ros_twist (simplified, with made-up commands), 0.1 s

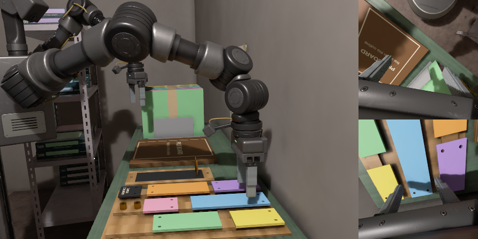R 503 -671 57, 0 -1 -100, 40 91 -1, 68. L 455 -48 192, 0 0 -100, 0 100 0, 110. Base. Camera 87 -1175 349, 43 88 -20, 89 -45 -4

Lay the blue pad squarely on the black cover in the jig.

right_twist: {linear: {x: 0.000, y: -0.004, z: -0.042}, angular: {x: 0.00, y: 0.00, z: 0.00}}
right_gripper: {position: 0.068}
left_twist: {linear: {x: 0.000, y: 0.000, z: 0.000}, angular: {x: 0.00, y: 0.00, z: 0.00}}
left_gripper: {position: 0.110}
cmd_vel: {linear: {x: 0.000, y: 0.000}, angular: {z: 0.00}}
